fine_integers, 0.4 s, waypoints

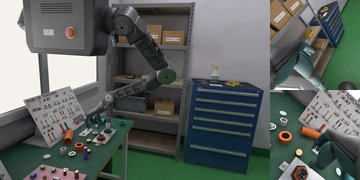R 176 -18 87, 1 1 -100, -13 99 1, 41, tips 15 19 124, 24 75 125, 7 75 125, -10 40 66. L 680 99 589, 0 1 -100, -82 58 0, 96, tips 15 12 123, 21 -106 124, 4 -106 125, -13 -107 122. Base. Camera -742 -505 563, 94 24 -22, 26 -97 4
17595,-1788,8686,-2049,31266,96,4103,1478,1894,12438,2353,7478,12503,669,7517,12507,-986,4034,6608,68039,9870,58867,-14391,27882,87,9600,1505,1198,12309,2111,-10566,12423,399,-10620,12530,-1255,-10691,12154,0,0,0

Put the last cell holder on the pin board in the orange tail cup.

3641,4114,8408,-4556,31041,-101,4161,1471,1914,12437,2350,7484,12501,672,7518,12508,-995,4060,6580,68027,9876,58832,-14390,27875,91,9600,1503,1197,12309,2112,-10565,12424,399,-10619,12530,-1257,-10691,12154,0,3,-2
